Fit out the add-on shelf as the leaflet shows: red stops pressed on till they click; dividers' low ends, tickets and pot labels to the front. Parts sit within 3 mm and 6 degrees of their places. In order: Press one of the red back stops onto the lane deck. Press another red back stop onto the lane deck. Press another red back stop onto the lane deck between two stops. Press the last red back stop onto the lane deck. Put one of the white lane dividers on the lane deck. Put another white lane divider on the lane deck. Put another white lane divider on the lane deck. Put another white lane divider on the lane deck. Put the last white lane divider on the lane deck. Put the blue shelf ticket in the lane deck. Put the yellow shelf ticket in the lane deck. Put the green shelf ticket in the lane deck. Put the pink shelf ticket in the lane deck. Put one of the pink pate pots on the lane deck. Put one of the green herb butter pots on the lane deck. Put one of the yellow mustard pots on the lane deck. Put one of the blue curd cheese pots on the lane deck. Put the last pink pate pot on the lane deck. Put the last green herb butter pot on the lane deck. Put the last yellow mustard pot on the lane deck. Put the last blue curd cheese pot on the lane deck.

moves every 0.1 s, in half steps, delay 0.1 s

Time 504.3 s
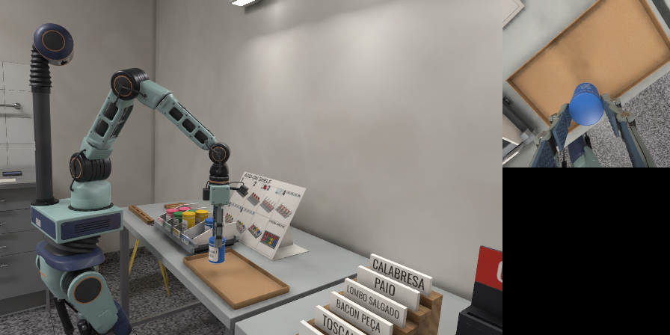C508 R473597524500600500518500402051e402476525

R458462595501514503500e461466545
R458462595501514503500
R456462594502514501500
R457464592502514501500
R458466591499512502500
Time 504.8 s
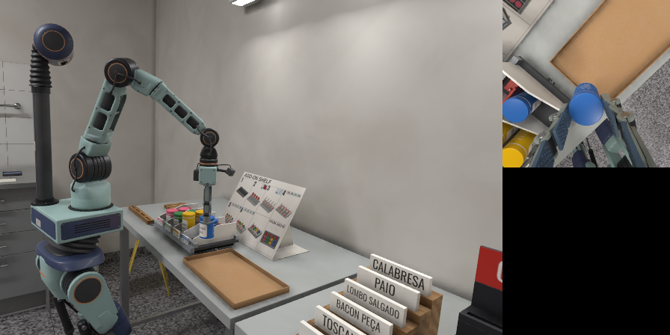C508 R461587550500600500504500400051e390467538

R458472593499512502500
R460494585502512501500
R467518573502512501500
R479542550502508501500
R487556529502504501500
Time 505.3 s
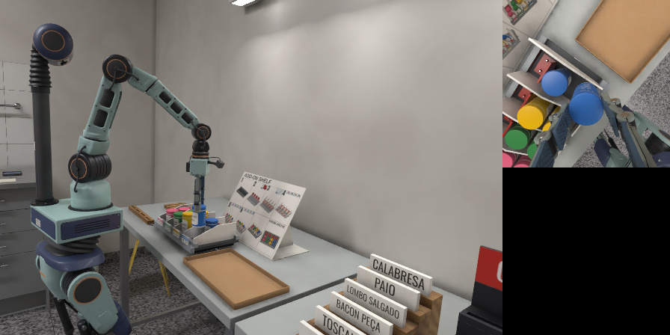C508 R451588570499600499494499400051e387465546

R494552512e537514490
R498538504
R500520500
hold
hold
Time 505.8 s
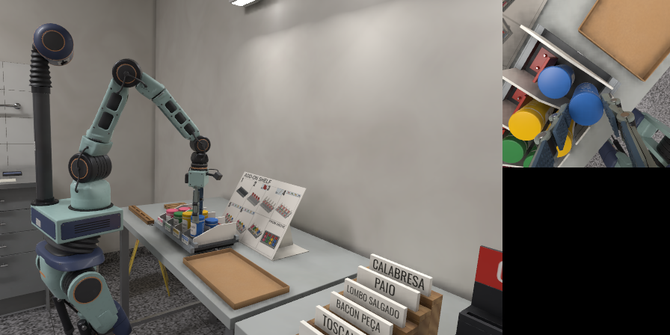C508 R451597572499600500493500400051e393468545

hold
hold
R502504501
R505512503
R504516502
R501518503
